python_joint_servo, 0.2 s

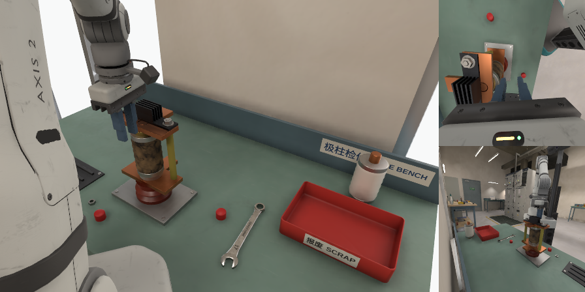R joints -80 19 114 0 47 122, 139 452 255, 0 0 -100, -66 -75 0, 24. Torso joints 526. Base. Camera 162 -135 594, 25 79 -56, 95 -30 0
arm.servo_j([-1.398, 0.324, 1.998, -0.003, 0.821, 2.126])
arm.gripper.move(0.024)
torso.move(0.526)
base.move(0.000, 0.000, 0.000)

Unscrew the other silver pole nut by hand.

arm.servo_j([-1.304, 0.333, 1.908, -0.005, 0.904, 2.395])
